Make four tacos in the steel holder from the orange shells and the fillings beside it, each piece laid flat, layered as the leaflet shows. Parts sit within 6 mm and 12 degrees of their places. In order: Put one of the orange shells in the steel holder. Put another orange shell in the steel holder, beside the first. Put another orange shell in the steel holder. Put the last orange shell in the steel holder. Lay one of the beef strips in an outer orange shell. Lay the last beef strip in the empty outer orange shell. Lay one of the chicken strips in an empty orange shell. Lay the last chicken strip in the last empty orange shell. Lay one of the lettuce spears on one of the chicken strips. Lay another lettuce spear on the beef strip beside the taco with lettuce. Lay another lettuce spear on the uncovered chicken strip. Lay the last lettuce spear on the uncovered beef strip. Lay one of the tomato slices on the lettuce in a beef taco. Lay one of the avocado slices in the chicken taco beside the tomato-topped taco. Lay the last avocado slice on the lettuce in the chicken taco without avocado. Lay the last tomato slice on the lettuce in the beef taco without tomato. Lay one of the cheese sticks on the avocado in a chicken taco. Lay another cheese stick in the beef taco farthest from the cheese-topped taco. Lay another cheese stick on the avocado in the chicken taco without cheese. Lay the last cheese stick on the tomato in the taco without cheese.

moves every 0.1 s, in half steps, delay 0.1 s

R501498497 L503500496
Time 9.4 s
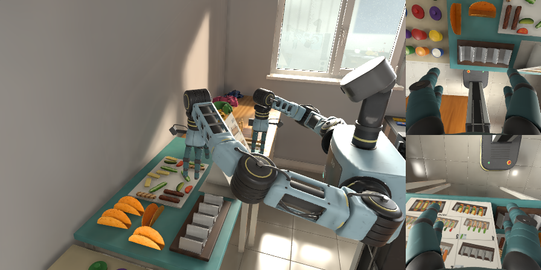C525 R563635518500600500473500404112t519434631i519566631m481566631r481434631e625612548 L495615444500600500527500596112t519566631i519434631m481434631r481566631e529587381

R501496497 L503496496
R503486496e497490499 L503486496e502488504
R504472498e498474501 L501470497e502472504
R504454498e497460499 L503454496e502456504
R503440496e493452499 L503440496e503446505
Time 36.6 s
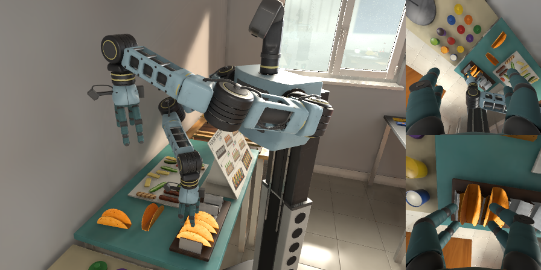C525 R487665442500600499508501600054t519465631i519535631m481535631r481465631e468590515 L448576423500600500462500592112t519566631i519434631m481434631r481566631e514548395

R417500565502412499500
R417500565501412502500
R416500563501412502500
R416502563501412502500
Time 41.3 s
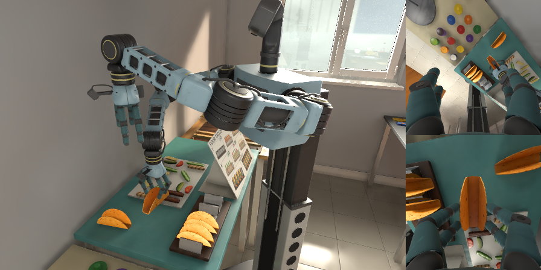C525 R458659468500600500416500554043t519470631i519530631m481529631r481470631e462578540 L448576423500600500462500592112t519566631i519434631m481434631r481566631e514547395

R607496501499584498500
R609500501500586500500
R609500501499586498500e505522488
R609500501501588498500e504524486
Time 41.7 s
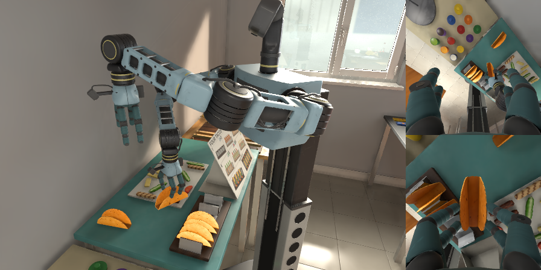C525 R475658468500600500449500586043t519470631i519529631m481529631r481470631e463580540 L448576423500600500462500592112t519566631i519434631m481434631r481566631e514547395

R609500501501588498500e506528479
R609502501501588498500
R606500499500586500500
R602500501500582500500
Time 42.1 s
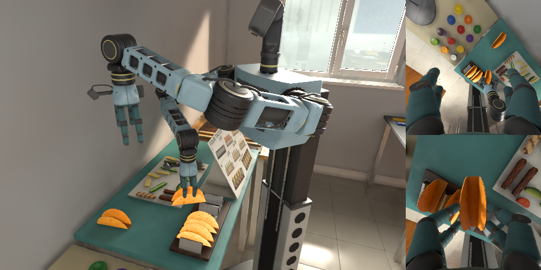C525 R491659468500600500493500600043t519470631i519529631m481529631r481470631e464585537 L448576423500600500462500592112t519566631i519434631m481434631r481566631e514547395

R592500502500574500500
R573500501500560500500
R552500501500542500500
R532500501500524500500
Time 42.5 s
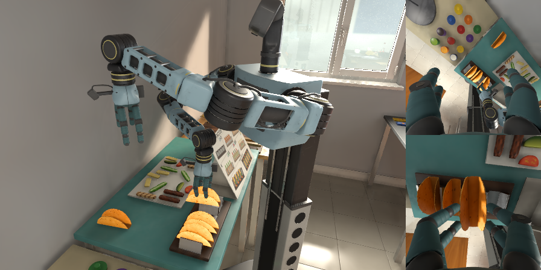C525 R503659468500600500528500596043t519470631i519529631m481529631r481470631e466591534 L448576423500600500462500592112t519566631i519434631m481434631r481566631e514547395

R516500499499512498500
hold
hold
hold
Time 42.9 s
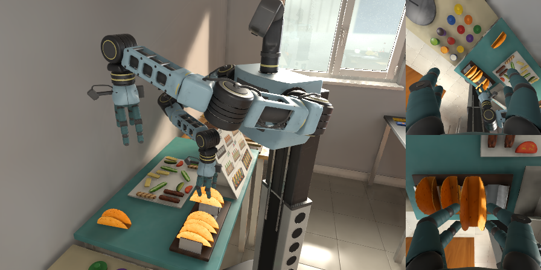C525 R505659468501600499533500594043t519470631i519529631m481529631r481470631e467592533 L448576423500600500462500592112t519566631i519434631m481434631r481566631e514547395

R502514501
R504530501
R504552501
R504568501
R502574501
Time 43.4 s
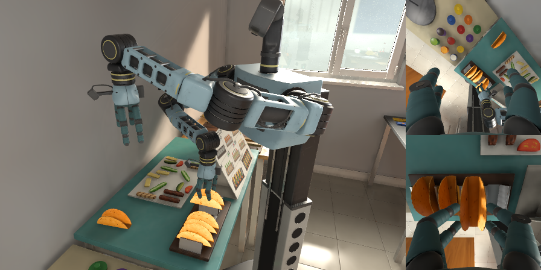C525 R505664468501600500533500594043t519470631i519529631m481529631r481470631e468595533 L448576423500600500462500592112t519566631i519434631m481434631r481566631e514547395

R502570501
R501558502
R502544501
R502528501
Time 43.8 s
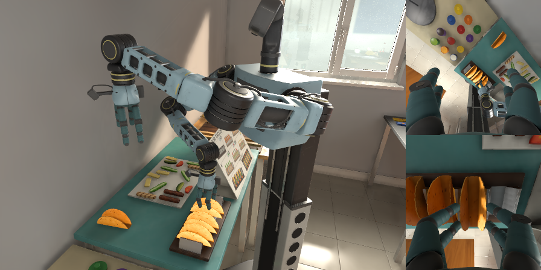C525 R505674468501600500533500594043t519470631i519529631m481529631r481470631e470599533 L448576423500600500462500592112t519566631i519434631m481434631r481566631e514547395

hold
hold
hold
R502500499501500502500t500504500i500495500m500495500r500506499
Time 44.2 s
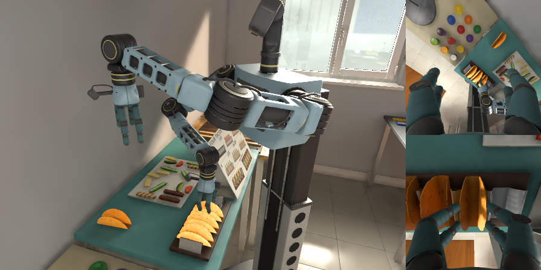C525 R506677468501600499533500594043t519470631i519529631m481529631r481470631e471600533 L448576423500600500462500592112t519566631i519434631m481434631r481566631e514547395

Rt500501500i500498500m500498500r500502500
Rt500499500i500501500m500501500r500499500
Rt500497500i500503500m500503500r500496500
Rt500495500i500504500m500504500r500495500
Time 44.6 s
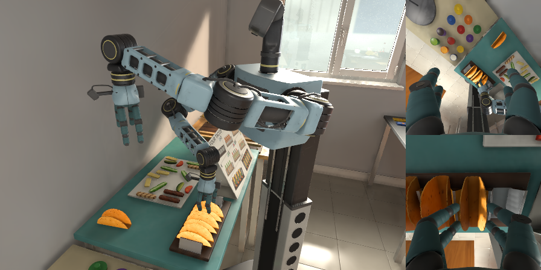C525 R506677468500600500533500594046t519469631i519531631m481531631r481469631e471600532 L448576423500600500462500592112t519566631i519434631m481434631r481566631e514547395

Rt500496500
hold
hold
R501498502i500501500m500501500
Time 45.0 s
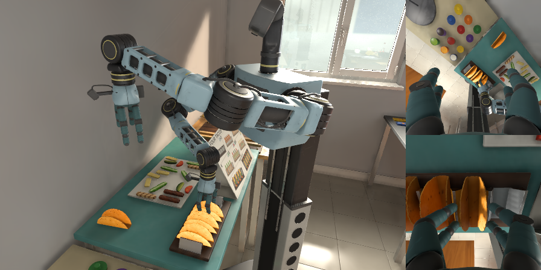C525 R506677468500600500533500594053t519465631i519534631m481534631r481465631e471600532 L448576423500600500462500592112t519566631i519434631m481434631r481566631e514547395

R501486502
R500468500
R498436501e482468503
R489410503
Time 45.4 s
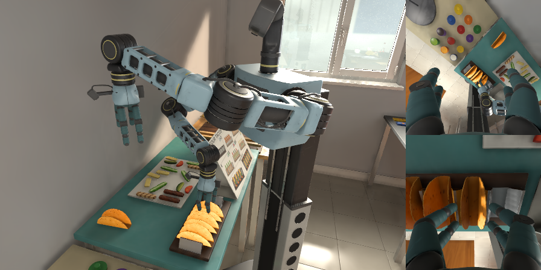C525 R505673468500600500533500594053t519465631i519535631m481534631r481465631e470598533 L448576423500600500462500592112t519566631i519434631m481434631r481566631e514547395

R464400513
R432404523
R403418533
R386428538
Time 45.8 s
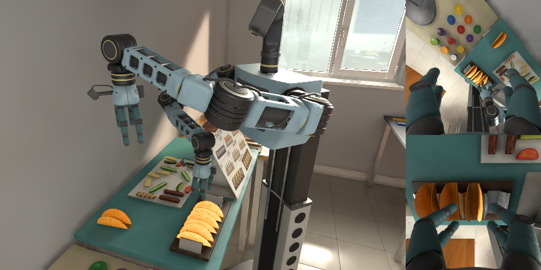C525 R497658471500600499533501594053t519465631i519535631m481535631r481465631e466589539 L448576423500600500462500592112t519566631i519434631m481434631r481566631e514547395

R377436541
R375440542
R374440540
R375442542
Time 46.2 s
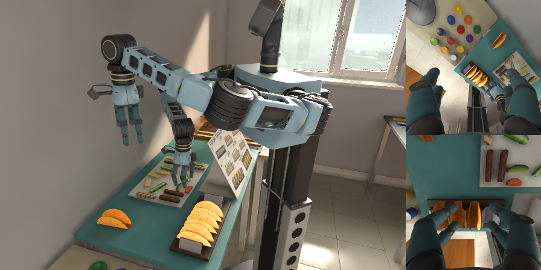C525 R477649477500600500533500594053t519465631i519535631m481535631r481465631e465580552 L448576424500600500462500592112t519566631i519434631m481434631r481566631e514547395

R374440540
R377442541500500500500
R380442538
R388446538
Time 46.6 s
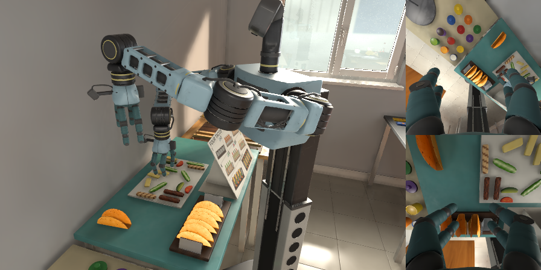C525 R458640484501600499533500594053t519465631i519535631m481535631r481465631e467574559 L448576423500600500462500592112t519566631i519434631m481434631r481566631e514547395

R409456529
R434468522
R462480511
hold
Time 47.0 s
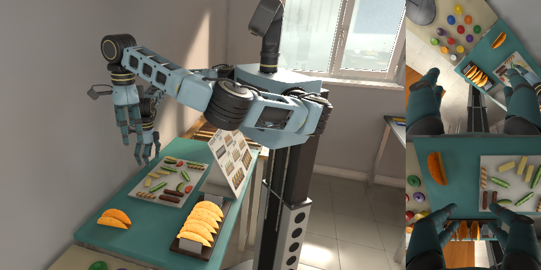C525 R445634488501600499533500594053t519465631i519535631m481535631r481465631e467571561 L448576424500600500462500592112t519566631i519434631m481434631r481566631e514547395

hold
R502498499
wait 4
R506498498
hold
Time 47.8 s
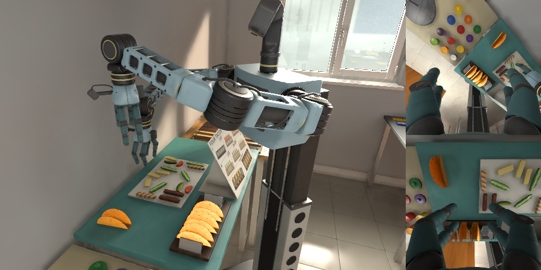C525 R444634488500600500533500594053t519465631i519535631m481535631r481465631e467571561 L448576424500600500462500592112t519566631i519434631m481434631r481566631e514547395

hold
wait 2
E509500
E532500
E566500
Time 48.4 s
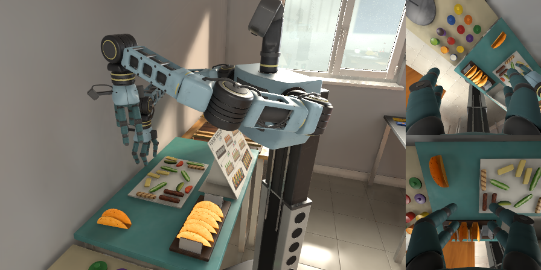C525 R444634488500600500533500594053t519465631i519535631m481535631r481465631e467571561 L448576424500600500462500592112t519566631i519434631m481434631r481566631e514547395

E598500
E618500
E618500
E600500
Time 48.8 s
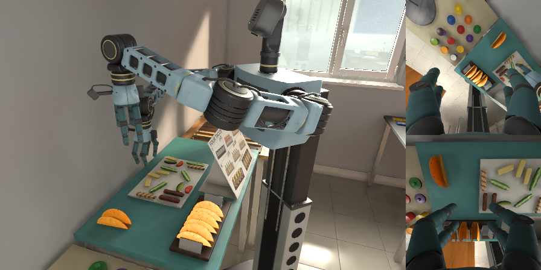C525 R444634488500600500533500594053t519465631i519535631m481535631r481465631e467571561 L448576424500600500462500592112t519566631i519434631m481434631r481566631e514547395

E566500
hold
R503500499
hold
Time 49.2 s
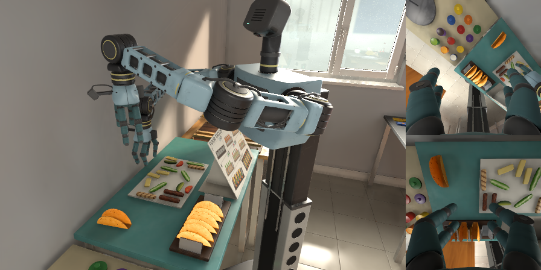C525 R444634488500600500533500594053t519465631i519535631m481535631r481465631e467571561 L448576424500600500462500592112t519566631i519434631m481434631r481566631e514547395

hold
hold
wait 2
B499500495
B498501484
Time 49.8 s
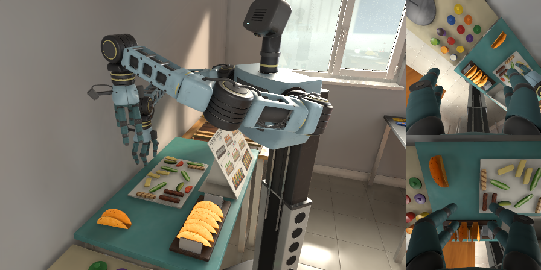C525 R444634488500600500533500594053t519465631i519535631m481535631r481465631e467571561 L448576424500600500462500592112t519566631i519434631m481434631r481566631e514547395

B497502471
B496502459
B494502448
B493503438
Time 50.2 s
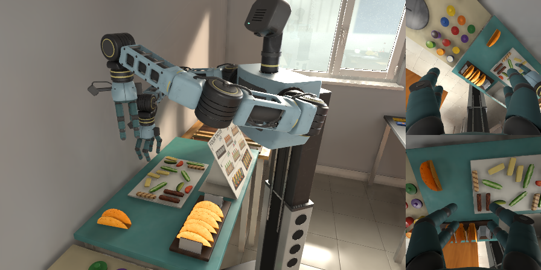C525 R447634501500600500543500590053t519465631i519535631m481535631r481465631e478571571 L444576437500600500472500596112t519566631i519434631m481434631r481566631e507547401

B492504430
B491504424
B491504420
B491504418
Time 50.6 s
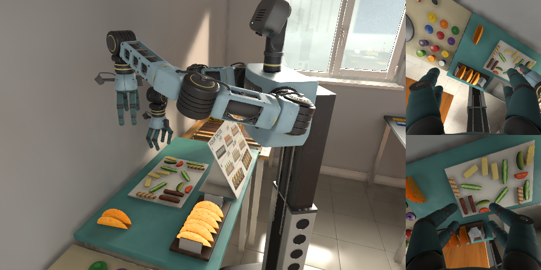C525 R457634526500600499561500579053t519465631i519535631m481535631r481465631e502571588 L441576464500600500493500600112t519566631i519434631m481434631r481566631e494547416

B491504418
B491504420
B492504424
B492504431
